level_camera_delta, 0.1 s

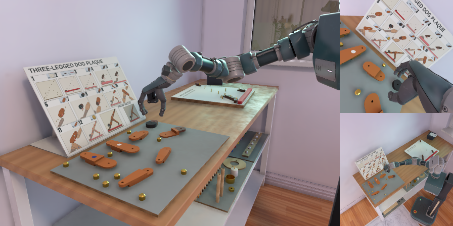R -62 283 893, 0 100 0, -94 0 35, 51, tips 15 14 124, 24 80 125, 6 80 125, -10 40 66, -22 39 60. Base. Camera 368, 0 31 95, 100 0 0

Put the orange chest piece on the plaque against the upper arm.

R466512460500506500501t500500500i500500500m500500500r499500500l500500500 B500500500
